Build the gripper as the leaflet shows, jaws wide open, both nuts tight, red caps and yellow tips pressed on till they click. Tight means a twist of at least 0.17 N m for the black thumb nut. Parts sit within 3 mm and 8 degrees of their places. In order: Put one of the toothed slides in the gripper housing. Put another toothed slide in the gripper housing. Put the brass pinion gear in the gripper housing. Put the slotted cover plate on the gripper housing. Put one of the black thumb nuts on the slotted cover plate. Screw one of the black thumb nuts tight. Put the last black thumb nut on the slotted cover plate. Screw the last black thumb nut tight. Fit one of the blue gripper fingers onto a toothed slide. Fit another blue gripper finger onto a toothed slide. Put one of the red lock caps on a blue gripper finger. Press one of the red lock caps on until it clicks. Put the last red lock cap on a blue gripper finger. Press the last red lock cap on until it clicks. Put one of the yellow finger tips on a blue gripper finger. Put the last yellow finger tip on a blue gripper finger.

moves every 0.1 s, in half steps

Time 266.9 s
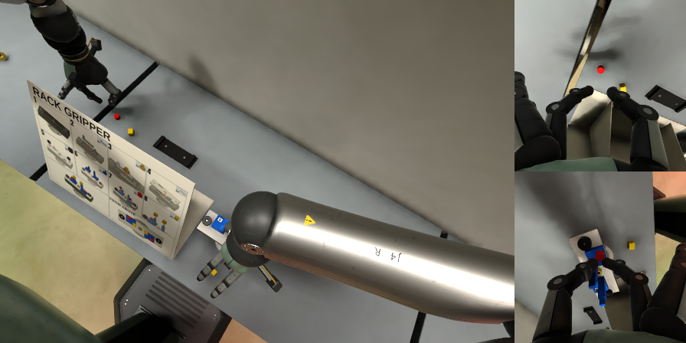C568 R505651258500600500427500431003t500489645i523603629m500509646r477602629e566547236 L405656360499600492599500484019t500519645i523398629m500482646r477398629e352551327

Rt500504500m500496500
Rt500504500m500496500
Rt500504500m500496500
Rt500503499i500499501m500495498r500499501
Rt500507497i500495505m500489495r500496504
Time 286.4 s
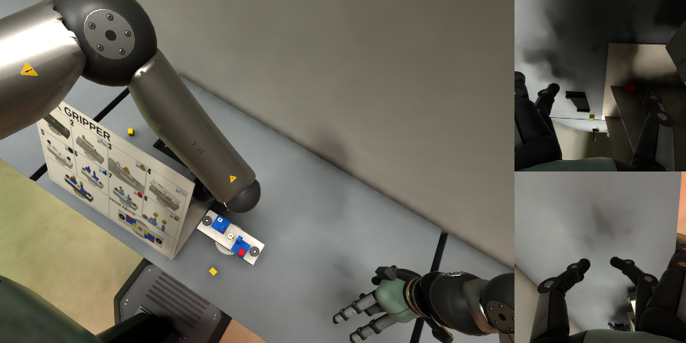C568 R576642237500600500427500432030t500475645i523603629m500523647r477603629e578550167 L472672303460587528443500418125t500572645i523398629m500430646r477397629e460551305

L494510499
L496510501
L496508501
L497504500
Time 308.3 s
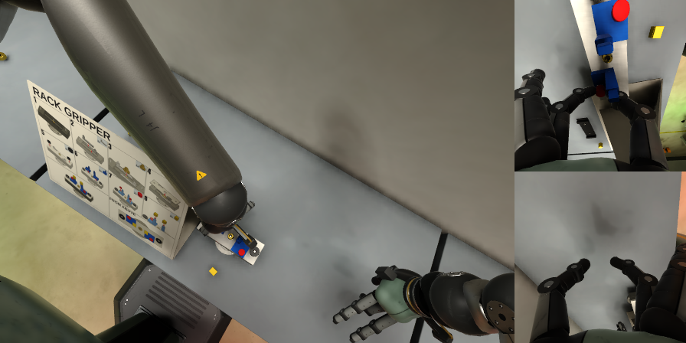C568 R576642237500600500427500432030t500475645i523603629m500523647r477603629e578550168 L491656276494600507425500434012t500516645i523416642m500486647r477412641e455528304

Lt500501500m500499500r500499499
Lt500501500m500499500
Lt500504500m500497500
Lt500505500m500496500
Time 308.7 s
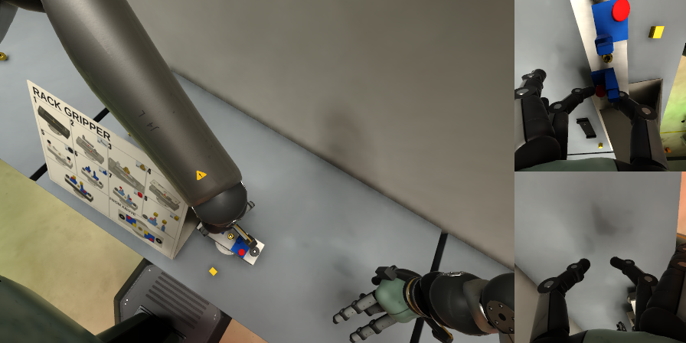C568 R576642237500600500427500432030t500475645i523603629m500523647r477603629e578550168 L491656276494600507425500434015t500518645i523417642m500485646r477411640e455528304

Lt500503500i500495498m500496500r500496498
Li500490494r500491494
L497496500i500489493r500490492
L496492501i500489492r500492493
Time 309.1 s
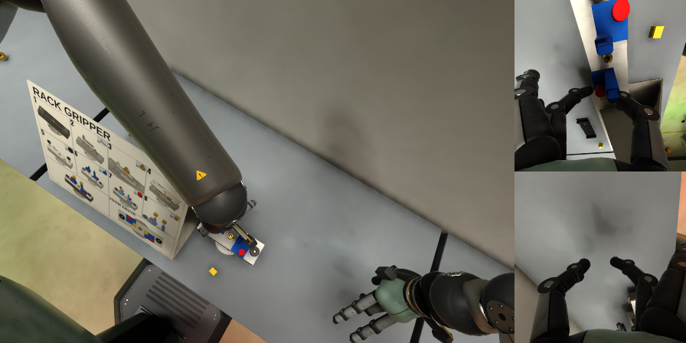C568 R576642237500600500427500432030t500475645i523603629m500523647r477603629e578550168 L491656276494600507425500434022t500521645i523410638m500481646r477406636e455528304

L496488501i500490493r500494495
L496484501r500495496
L497480500i500496497
L497484500
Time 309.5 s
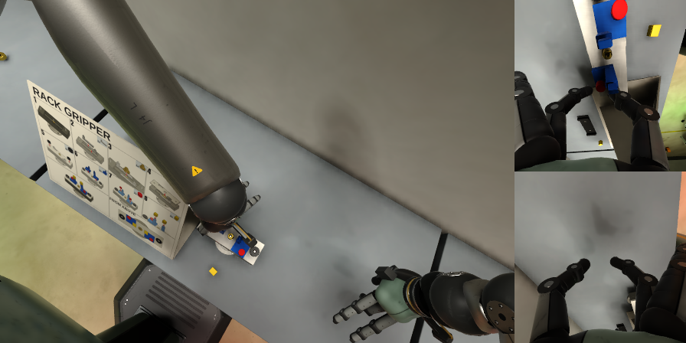C568 R576642237500600500427500432030t500475645i523603629m500523647r477603629e578550168 L490653276495600507425500434022t500521645i523398630m500481646r477397629e454526304

L496490501
L496494501
L497496500
hold
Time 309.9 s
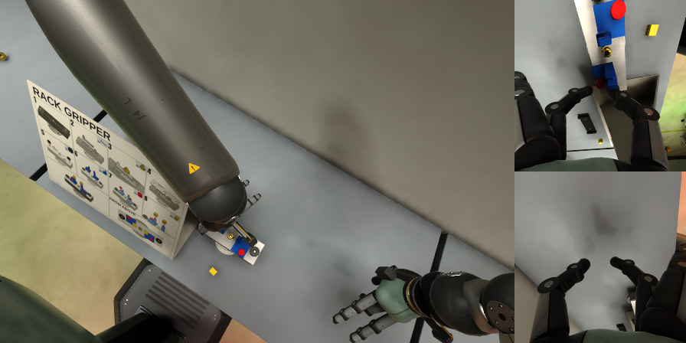C568 R576642237500600500427500432030t500475645i523603629m500523647r477603629e578550168 L490651276494600507425500434022t500521645i523398630m500481646r477397629e453525304

hold
Lt500496500m500503500
Lt500494500m500505500
hold
Lt500494500m500505500
Lt500494500m500505500
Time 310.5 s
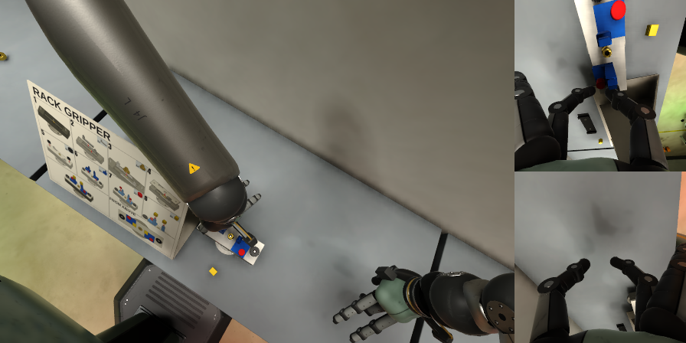C568 R576642237500600500427500432030t500475645i523603629m500523647r477603629e578550168 L490651276494600507425500434013t500516645i523398630m500485646r477397629e453525304

Lt500495500m500505500
Lt500494500m500505500
Lt500494500m500505500
Lt500495500m500505500
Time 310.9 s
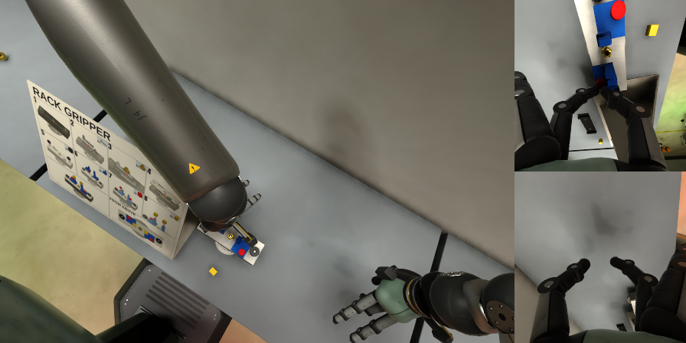C568 R576642237500600500427500432030t500475645i523603629m500523647r477603629e578550168 L490651276494600507425500434001t500510645i523398630m500491647r477397629e453525304

Lt500498499m500502499
Lt500494498i500501501m500508497r500501501
Li500505504r500505505
Lt500496498i500505505m500506498r500506505
hold
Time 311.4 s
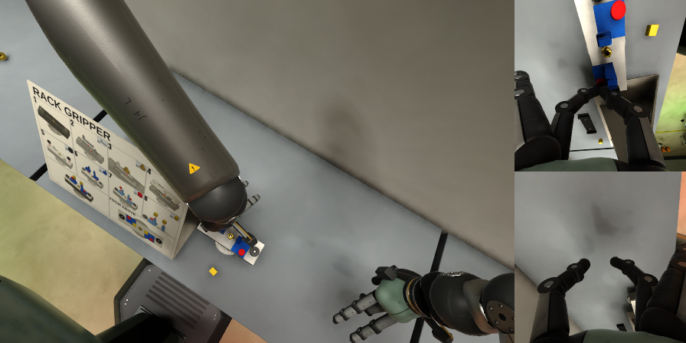C568 R576642237500600500427500432030t500475645i523603629m500523647r477603629e578550168 L490651276494600507425500434000t500507645i523401632m500493647r477400632e453525304

Li500503503r500504503
Li500502501r500504503
Lr500504503
L497500500i500501500m500505498r500503502
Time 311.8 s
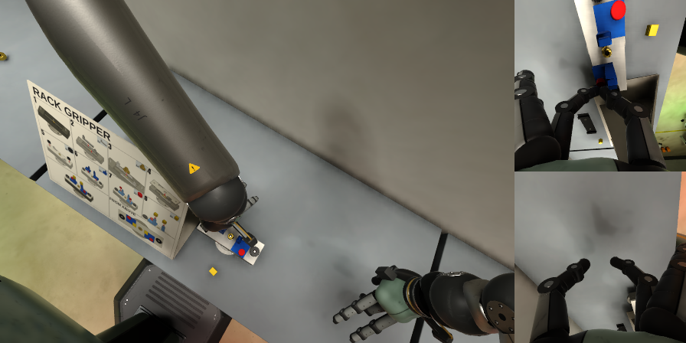C568 R576642237500600500427500432030t500475645i523603629m500523647r477603629e578550168 L490651276494600507425500434000t500507645i523405635m500493647r477406636e453525304

L497504500t500497499i500504503
L497506500r500502501
L497506500r500502501
L497504500
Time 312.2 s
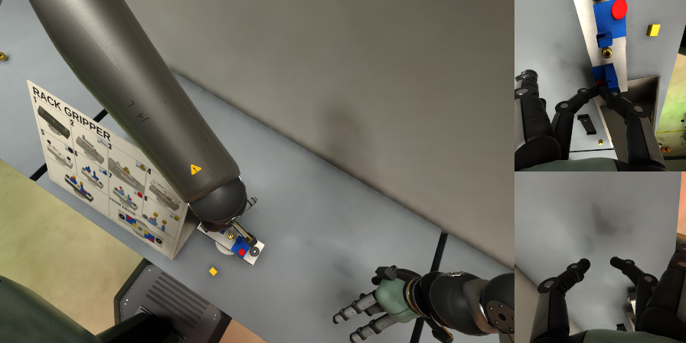C568 R576642237500600500427500432030t500475645i523603629m500523647r477603629e578550168 L490653276494600507425500434000t500507645i523408638m500493647r477409638e454526304

L497504500m500504498
L496506498t500495498m500507497r500499500
L496508498t500493497i500501500m500510496r500501500
L496510498t500492496i500502501m500511495r500503502
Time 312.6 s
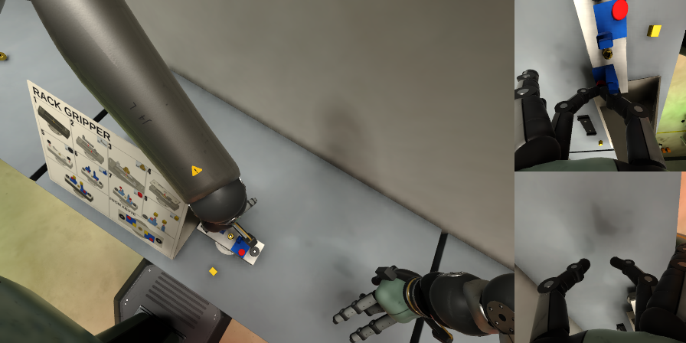C568 R576642237500600500427500432030t500475645i523603629m500523647r477603629e578550168 L490653276495600507425500434000t500507645i523409638m500493646r477409638e454526304

L496512498t500491496i500503502m500513495r500504502
L496514501t500491496i500505503m500514494r500505503
L496516501t500490496i500506503m500515494r500506503
L496518501t500489495i500505503m500516493r500506503
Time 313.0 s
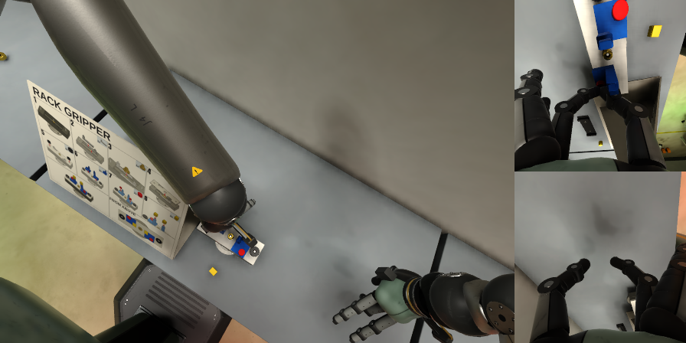C568 R576642237500600500427500432030t500475645i523603629m500523647r477603629e578550168 L490654276495600507425501434000t500507645i523414641m500494645r477415641e454526304

L496522501i500506503r500506503
L498500501i500505503
L497500500
Li500503501r500502501
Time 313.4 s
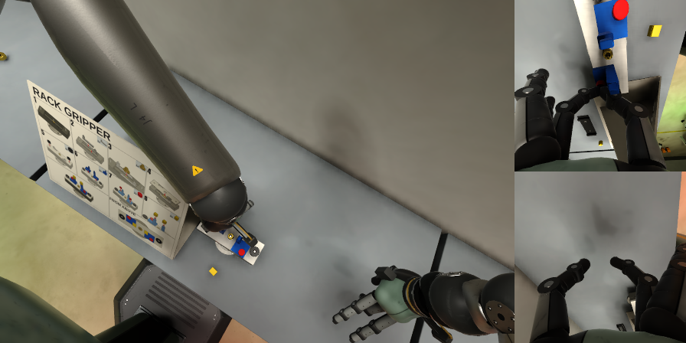C568 R576642237500600500427500432030t500475645i523603629m500523647r477603629e578550168 L490653276494600506425500434000t500507645i523420644m500495645r477420644e454526304

L496500498r500502501
hold
hold
hold
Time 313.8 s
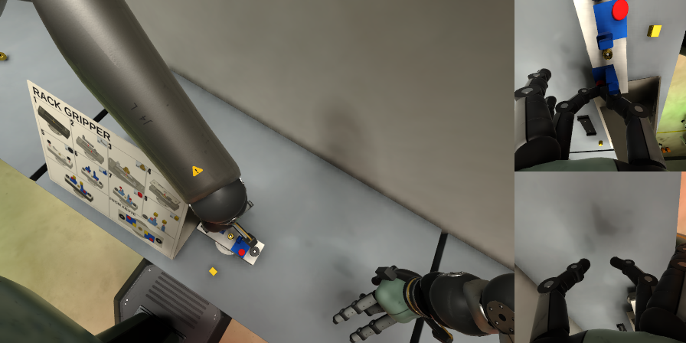C568 R576642237500600500427500432030t500475645i523603629m500523647r477603629e578550168 L490653276495600507425500434000t500507645i523422645m500495646r477422645e454526304

L494494499
L494488499500502500500t500494497i500495498m500509496r500495498
L497482500t500506499i500484491m500496499r500486492
L497482500t500514500i500482489m500486500r500482489
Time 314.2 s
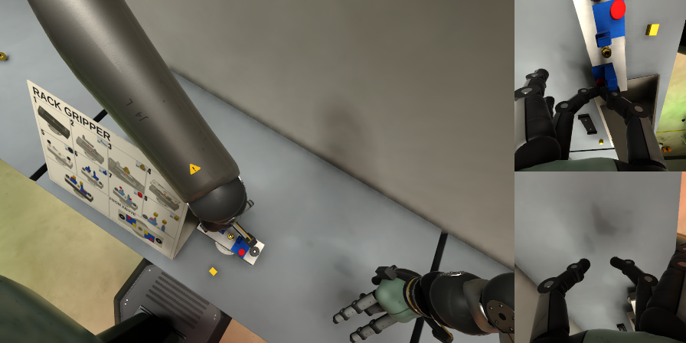C568 R576642237500600500427500432030t500475645i523603629m500523647r477603629e578550168 L490651276495600507424500435000t500508645i523416642m500494646r477416642e453525304

L496488498t500515501i500481487m500485501r500484489
Lt500511501r500487491
hold
hold
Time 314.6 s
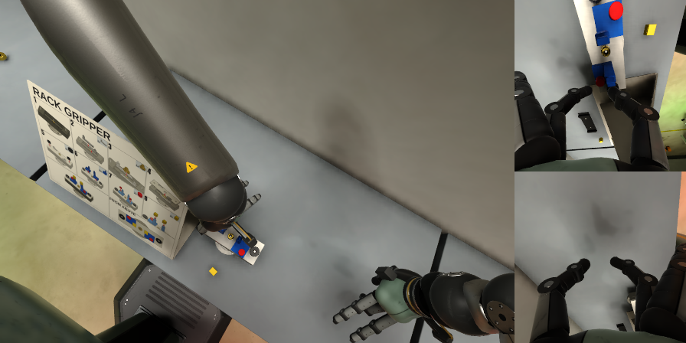C568 R576642237500600500427500432030t500475645i523603629m500523647r477603629e578550167 L490650276494600507424500435024t500521645i523398629m500480647r477399630e453524304

L498474501
L502450506500492500500t500504500m500496500
L518454531502460499500t500508500m500493500
L535474558502426499500m500493500
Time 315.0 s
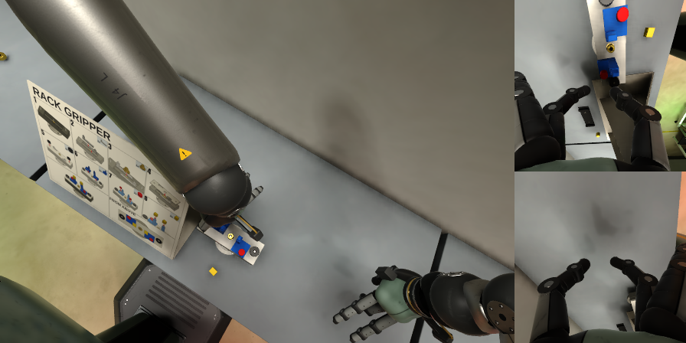C568 R576642237500600500427500432030t500475645i523603629m500523647r477603629e578550168 L491643278494600507428500430029t500524645i523397629m500477647r477398629e449520305

L530498572502408499500
L509514573504406499500
L481522566507406500500
L458522561507404500500
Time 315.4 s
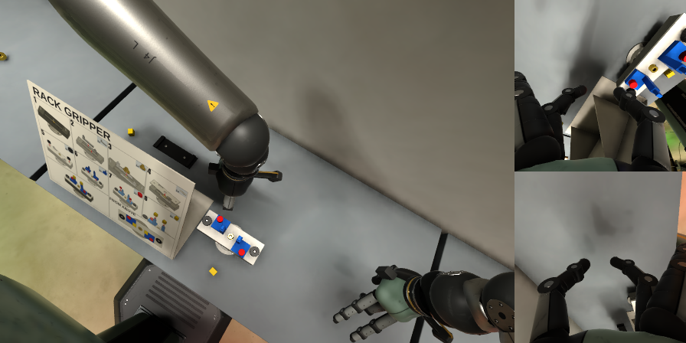C568 R577642237500600500427500432030t500475645i523603629m500523647r477603629e578550168 L495645295490599504498504400040t500530645i523397629m500471647r477398629e445527313

L440520554509404498500
L429520552510404500500
L423522554511404502500e443524544
L417524553510404503500
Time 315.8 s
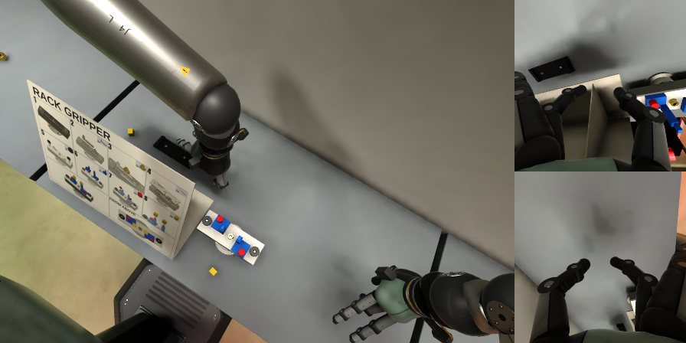C568 R576642237500600500427500432030t500475645i523603629m500523647r477603629e578550167 L480649307487599503565511425041t500530645i523397629m500471647r477398629e433533324

L418522550511404502500
L418520550512404503500
L417520553514404502500
L415522553515404504500
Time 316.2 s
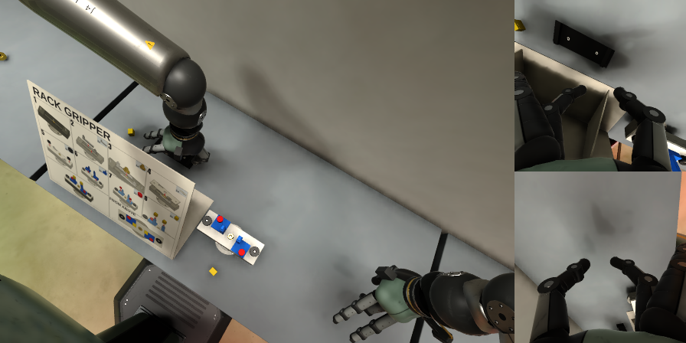C568 R576642237500600500427500432030t500475645i523603629m500523647r477603629e578550167 L463654318483599501598517488041t500530645i523397629m500471647r477398629e416539332

L416522552515406504500e435522520
L419522552515406504500
L419520552516406505500
L416522552516406505500
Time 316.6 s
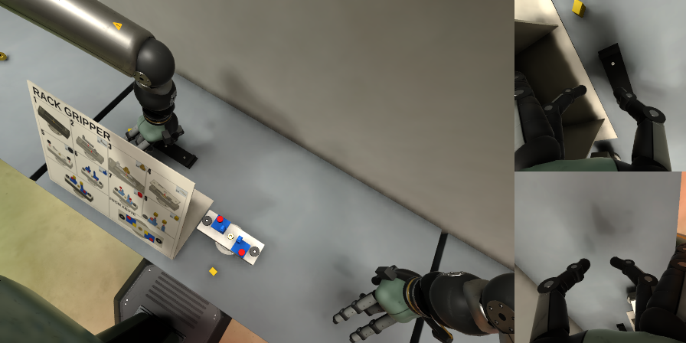C568 R576642237500600500427500432030t500475645i523603629m500523647r477603629e578550167 L447659328480598499585518550041t500530645i523397629m500471647r477398629e400545336

L418522550519406506500
L418520550519408506500e442520503
L419520549519412506500e450516499
L428518548519418506500
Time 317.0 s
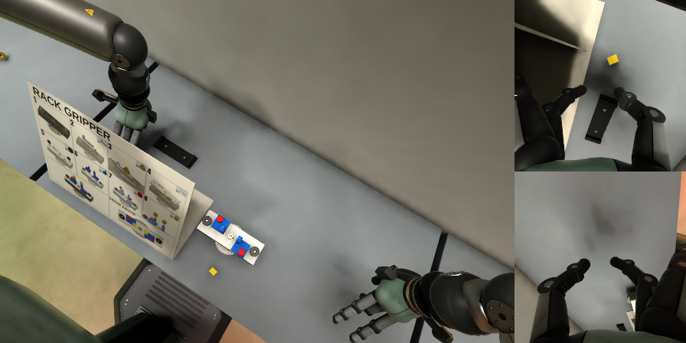C568 R576642237500600500427500432030t500475645i523603629m500523647r477603629e578550167 L427664340476597497523509597041t500530645i523397629m500471647r477398629e386549337

L443514534516434505500
L462508523512458503500
L481504511507478502500
L494500502
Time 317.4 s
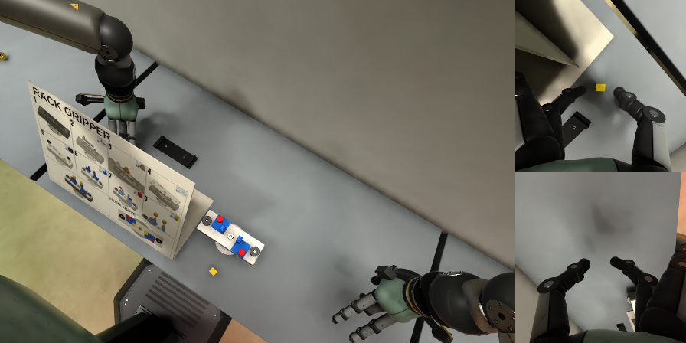C568 R576642237500600500427500432030t500475645i523603629m500523647r477603629e578550167 L418666346475597496486500599041t500530645i523397629m500471647r477398629e380552336

hold
hold
hold
L499508498t500497500m500502500
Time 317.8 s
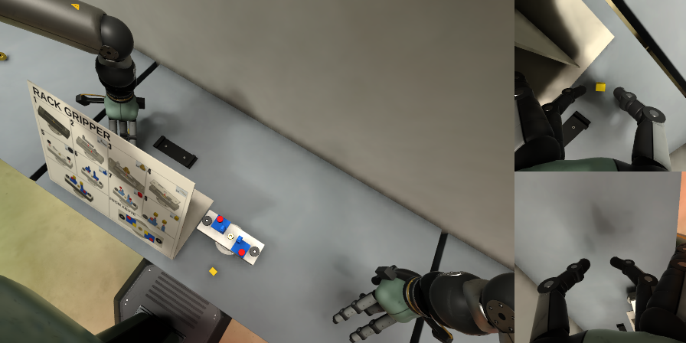C568 R576642237500600500427500432030t500475645i523603629m500523647r477603629e578550167 L419666346474597497486500599041t500530645i523397629m500471647r477398629e380552336

L500518500t500494500m500505500
L500524500m500505500
L500526500499498498500t500494500m500505500
L500524500t500494500m500505500
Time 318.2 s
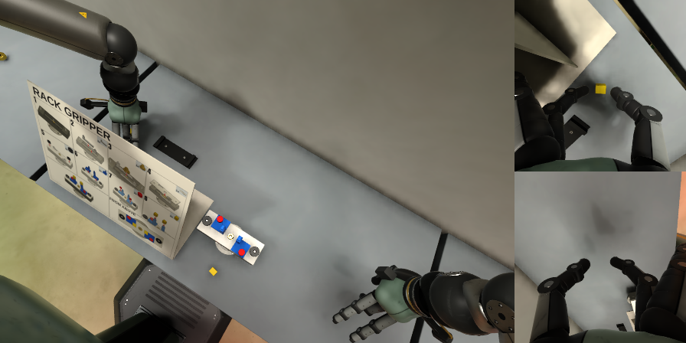C568 R576642237500600500427500432030t500475645i523603629m500523647r477603629e578550167 L419671346474597496486500599032t500525645i523397629m500476647r477398629e382555337

L499522498t500494500m500505500
L499514498t500494500m500505500e501522502
L499506498t500494500m500505500e494522499
L497502500t500494500m500505500
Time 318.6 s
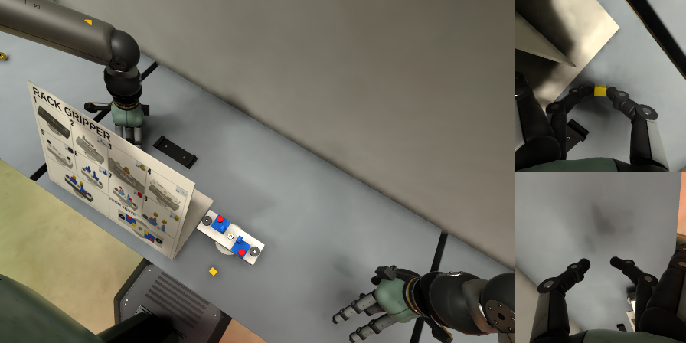C568 R576642237500600500427500432030t500475645i523603629m500523647r477603629e578551167 L419675346475597496486501599019t500519645i523397629m500481647r477398629e381559337

Lt500494500m500505500
Lt500495498m500507497
Lt500486494i500503502m500522490r500504504
Lt500478488i500506505m500534480r500506505
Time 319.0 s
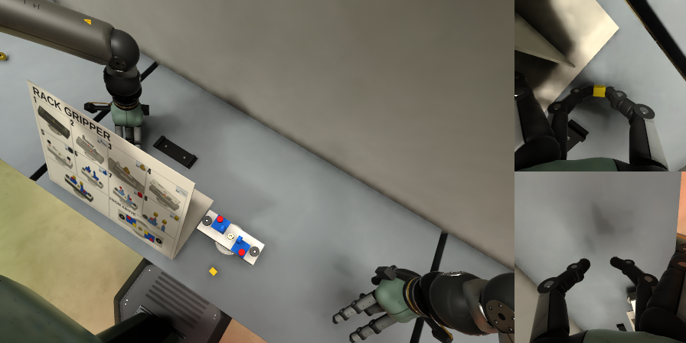C568 R576642237500600500427500432030t500475645i523603629m500523647r477603629e578550167 L419675346475597496485501599013t500515645i523397629m500484647r477398629e381559337

Lt500476486i500506505m500537478r500506505
Lt500475487i500506505m500537478r500506505
Lt500476487i500506505r500506505
L499496498t500477488i500507505r500507505
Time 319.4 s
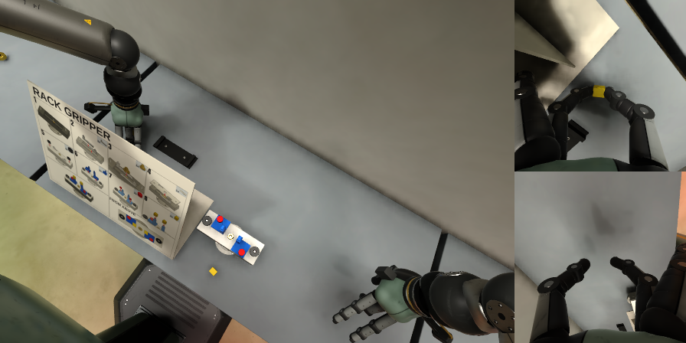C568 R576642237500600500427500432030t500475645i523603629m500523647r477603629e578550167 L419675346475597496486501599011t500513644i523405635m500484646r477404635e381559337

L500474497i500507505m500538478
L506450495
L536438488502506499500i500503502r500504502
L569440479502510499500
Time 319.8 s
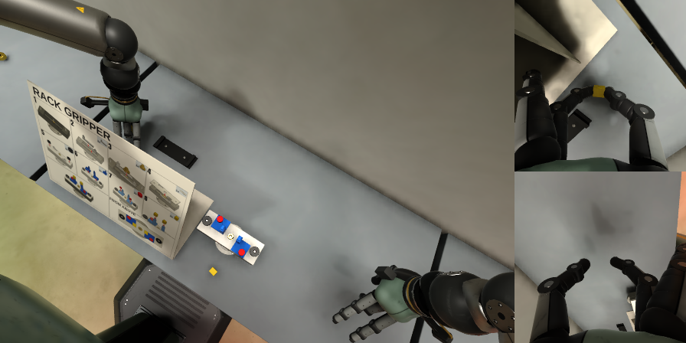C568 R576642237500600500427500432030t500475645i523603629m500523647r477603629e578550167 L421668346475597496486500599011t500513644i523412640m500484646r477411640e381555337

L594452473500514500500r500504502e587468503
L605464470500516500500r500505503e608462498
L608470471500516500500e604476493
L606474469499514498500e605476485
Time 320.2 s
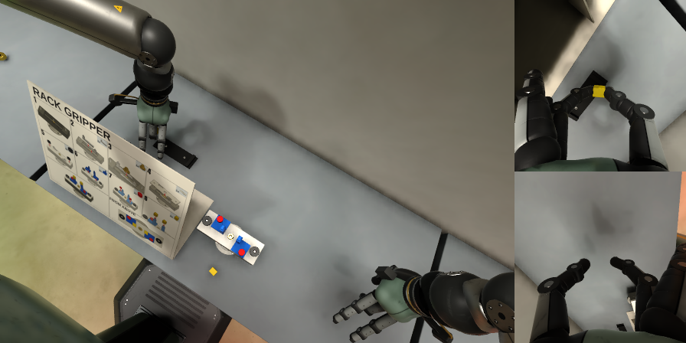C568 R577642237500600500427500432030t500475645i523603629m500523647r477603629e578550167 L445658340475597500499500600011t500513644i523413641m500484646r477417643e401548337

L605474467499514498500e607470476
L606472469502516499500e605478470
L604474469502516499500e597490466
L604474469499516498500e595494460
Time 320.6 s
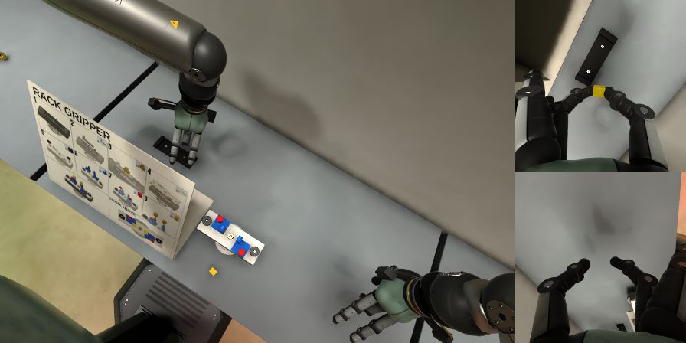C568 R576642237500600500427500432030t500475645i523603629m500523647r477603629e578550167 L469652333476597503510500599011t500513644i523413641m500484646r477418644e423543331

L603472464499516498500e598480448
L598470458502516499500e595476440
L588468441502518499500e583484441
L574466426502520499500
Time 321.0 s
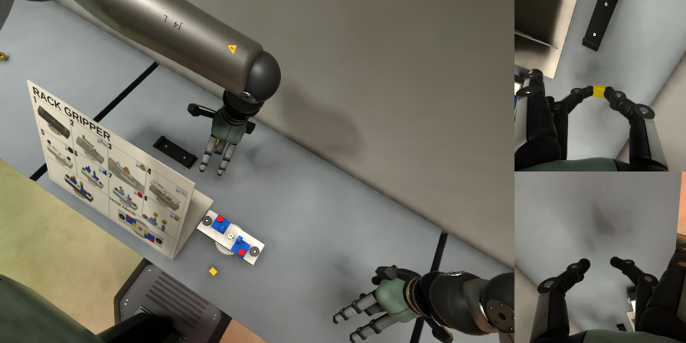C568 R576642237500600500427500432030t500475645i523603629m500523647r477603629e578550167 L489647326476597505521500598011t500513644i523413641m500484646r477419644e443539319

L550466409502520499500e556470444
L528466395500520500500e543460446
L504468390500518500500e526466461
L487472388500516500500
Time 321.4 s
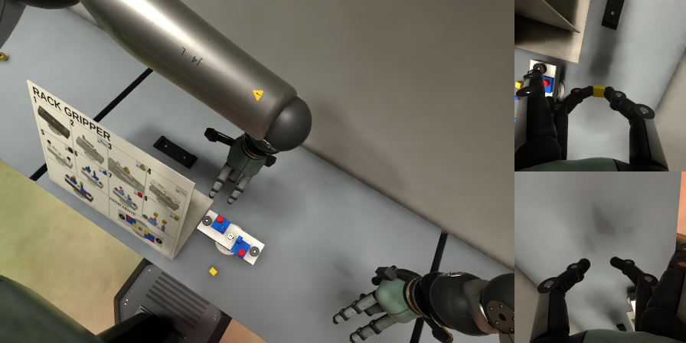C568 R576642237500600500427500432030t500475645i523603629m500523647r477603629e578550167 L499639302477597510537499593011t500513644i523413641m500484646r477419644e452531309

L477474388500516500500e518466464
L474476390498516501500e522466456
L475480392498514501500e524476458
L477488401498512501500
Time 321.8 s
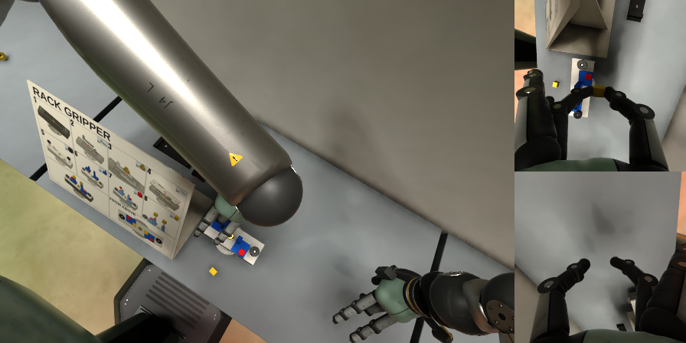C568 R576642237500600500427500432030t500475645i523603629m500523647r477603629e578550168 L495635281478597513547499588011t500513644i523413641m500484646r477419644e456524302

L483504433498510501500
L491520467
L496518491
L496506498500500500500
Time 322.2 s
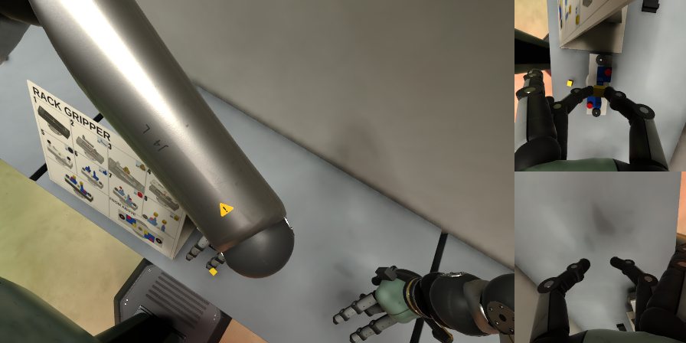C568 R576642237500600500427500432030t500475645i523603629m500523647r477603629e578550168 L493637269478597514552499586011t500513644i523413641m500484646r477419644e459526298

hold
hold
hold
hold
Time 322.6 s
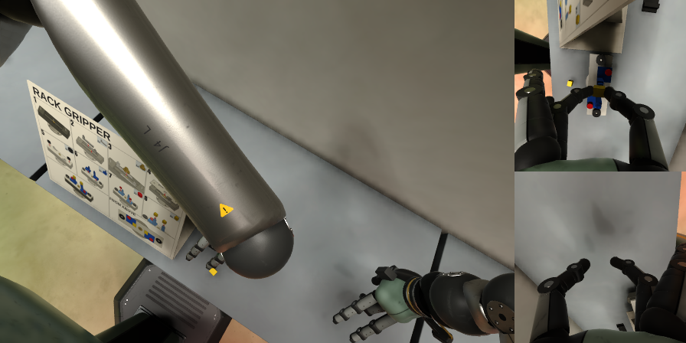C568 R576642237500600500427500432030t500475645i523603629m500523647r477603629e578550168 L492637269478597514552499586011t500513644i523413641m500484646r477419644e459526298

L498512504494498502500
L498524507491498504500
L496520505494498502500
L496510501
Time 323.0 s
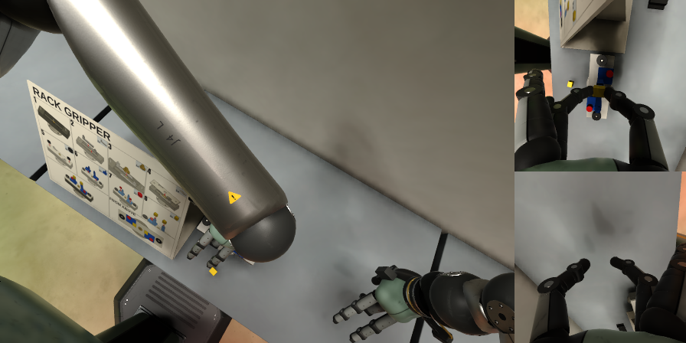C568 R576642237500600500427500432030t500475645i523603629m500523647r477603629e578550168 L493640270476597509551504586011t500513644i523413641m500484646r477419644e459529300

L496504498
hold
hold
hold
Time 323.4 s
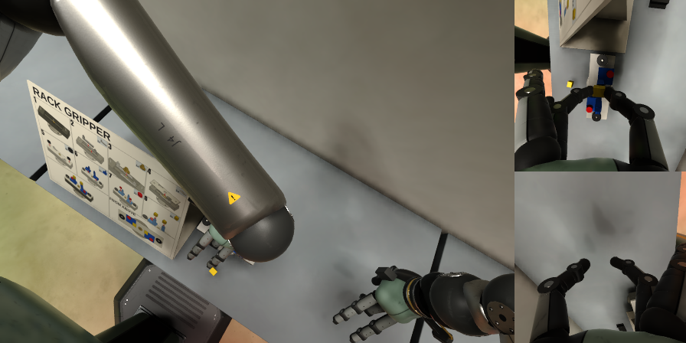C568 R576642237500600500427500432030t500475645i523603629m500523647r477603629e578550168 L492641269477597509550504586011t500513644i523413641m500484646r477419644e459530300

hold
L497500500502500506500
L499500498505502514500
L500498497507502517500
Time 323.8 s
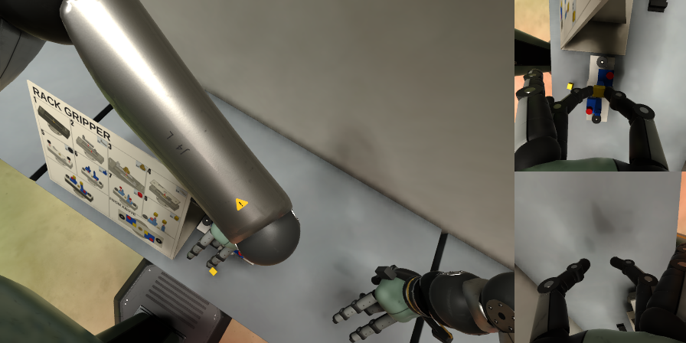C568 R576642237500600500427500432030t500475645i523603629m500523647r477603629e578550168 L492641270472595511551505586011t500513644i523413641m500484646r477419644e462530297

L502498499507500512500e525514467
L500500500507500512500e523552488
L496500501504500512500e519558496
L493500500502500506500
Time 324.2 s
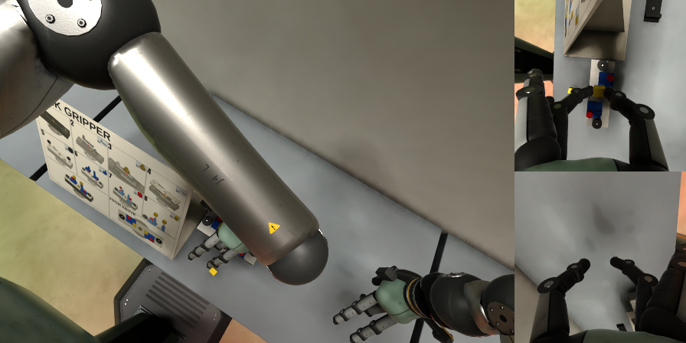C568 R576642237500600500427500432030t500475645i523603629m500523647r477603629e578550168 L493641269462591515550507586011t500513644i523413641m500484646r477419644e466538294

hold
L496498498
hold
hold
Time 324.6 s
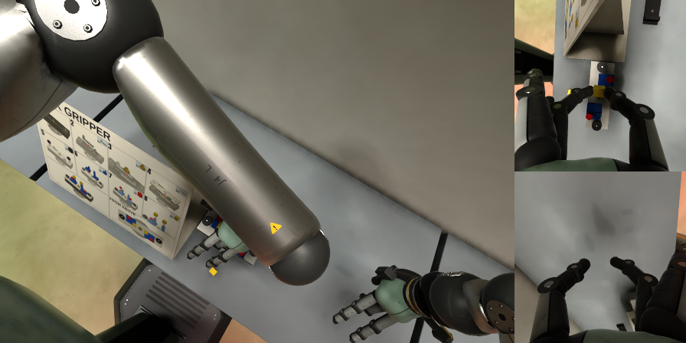C568 R576642237500600500427500432030t500475645i523603629m500523647r477603629e578550168 L492641269462591515550507586011t500513644i523413641m500484646r477419644e466539294

hold
hold
L496498501
hold
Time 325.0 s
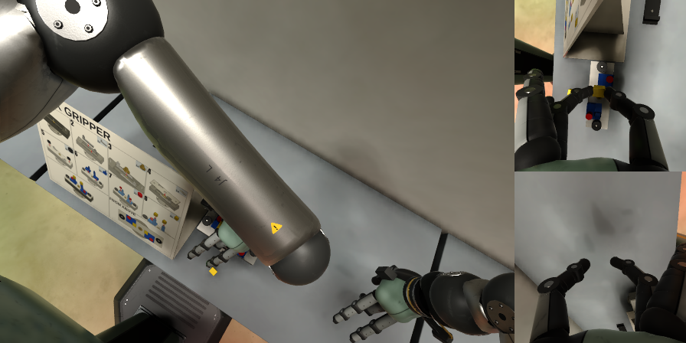C568 R576642237500600500427500432030t500475645i523603629m500523647r477603629e578550168 L493641269462591515550507586011t500513644i523413641m500484646r477419644e466538294

hold
hold
L497500500496500495500
L497500500493500488500e484488522
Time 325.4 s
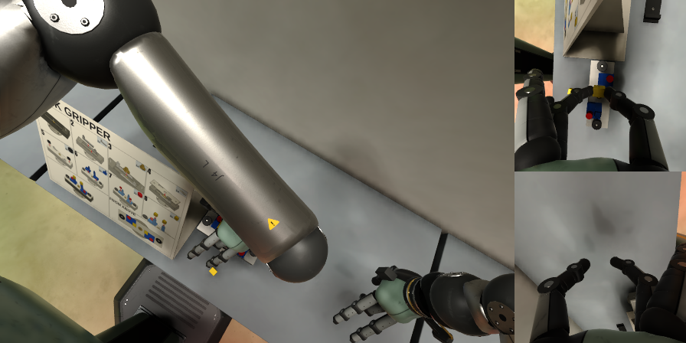C568 R576642237500600500427500432030t500475645i523603629m500523647r477603629e578550168 L493641269464592514551507586011t500513644i523413641m500484646r477419644e466538295

L494500499493500483500m500538477e476476528
L494498499493500483500e475472526
L496498498493500488500e482478516
L497498500495500494500
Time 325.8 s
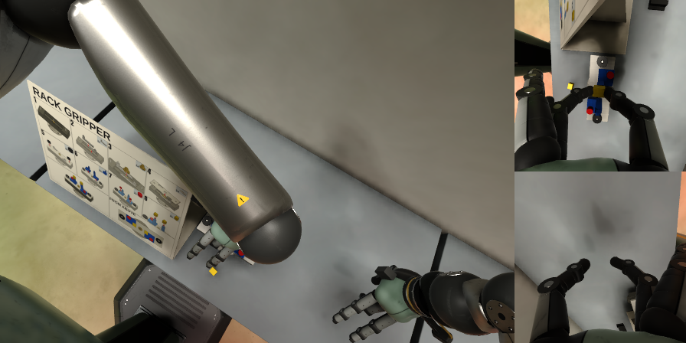C568 R576642237500600500427500432030t500475645i523603629m500523647r477603629e578550168 L492641269474596510551505586011t500513644i523413641m500484646r477419644e461533300

L497498500498500497500e495492504
Le499494498
hold
hold
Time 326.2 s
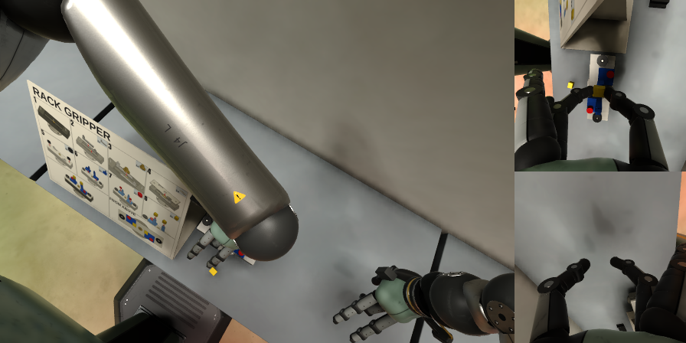C568 R576642237500600500427500432030t500475645i523603629m500523647r477603629e578550168 L493641269475596509551505586011t500513644i523413641m500484646r477419644e460532300

hold
L497500500
hold
L497500500500498500500
L497502500499498498500
L497504500
